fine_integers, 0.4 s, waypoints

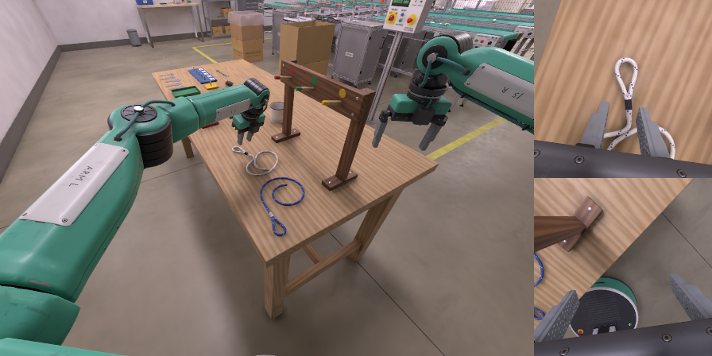R 652 -285 221, 0 0 -100, 0 -100 0, 110. L 842 176 80, 19 27 -95, 73 -68 -5, 34. Camera 140 8 536, 73 8 -68, 11 -99 0
65194,-28467,22078,-31413,11,25,11000,84157,17555,7996,-26987,-11628,-4197,3355

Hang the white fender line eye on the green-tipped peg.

65190,-28459,22079,-31414,1,18,11000,85355,17211,4938,-25535,-14420,-4480,3355
